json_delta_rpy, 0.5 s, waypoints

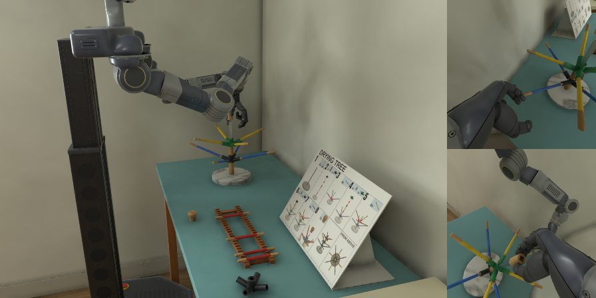R 464 188 316, 2 1 -100, -23 97 0, 17, tips 15 29 124, 24 61 126, 6 62 125, -10 43 56, -22 42 51. L 523 396 203, -31 -19 -93, -86 48 19, 43, tips 15 -18 125, 24 -76 125, 6 -76 125, -10 -40 66, -21 -39 60. Base. Camera 158 -1484 718, 15 94 -32, 99 -17 -3

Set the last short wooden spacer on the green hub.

{"right": {"position": {"x": -0.3, "y": 0.0, "z": -10.6}, "grip": 0.02, "thumb": {"thumb_x": 0.6, "thumb_y": 10.9, "thumb_z": -2.9}, "index": {"index_x": -1.1, "index_y": -5.8, "index_z": -2.2}, "middle": {"middle_x": -0.2, "middle_y": -5.6, "middle_z": -2.1}, "ring": {"ring_x": -0.1, "ring_y": 0.3, "ring_z": -0.2}, "little": {"little_x": 0.4, "little_y": 0.0, "little_z": 0.0}}, "left": {"thumb": {"thumb_x": 0.1, "thumb_y": -0.1, "thumb_z": 0.0}, "index": {"index_x": 0.0, "index_y": -0.2, "index_z": 0.0}, "middle": {"middle_x": 0.0, "middle_y": -0.1, "middle_z": 0.0}, "ring": {"ring_x": 0.0, "ring_y": 0.0, "ring_z": 0.1}, "little": {"little_x": -0.4, "little_y": -0.1, "little_z": -0.7}}, "base": {"forward": 0.1, "left": 0.0, "turn_left": 0.0}}
